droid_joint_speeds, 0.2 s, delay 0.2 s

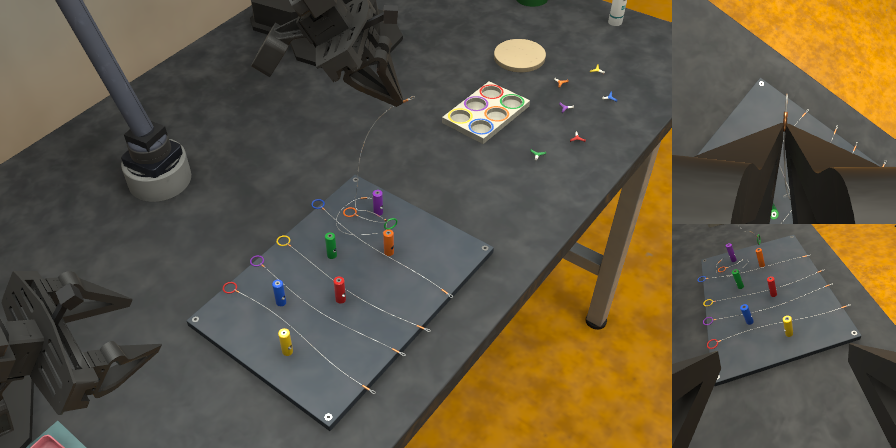R joints -4 -30 138 58 66 89, 306 -329 193, 30 76 -58, 91 -40 -6, 66. L joints 63 34 37 -31 97 -99, 399 44 256, 53 9 -84, 39 -91 14, 1. Camera 759 -598 819, -40 56 -72, 85 52 -7

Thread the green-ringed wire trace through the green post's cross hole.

[0.00, 0.00, 0.00, 0.00, 0.00, 0.00, 0.00, 0.13, 0.00, -0.07, 0.05, -0.02, -0.35, 1.00]
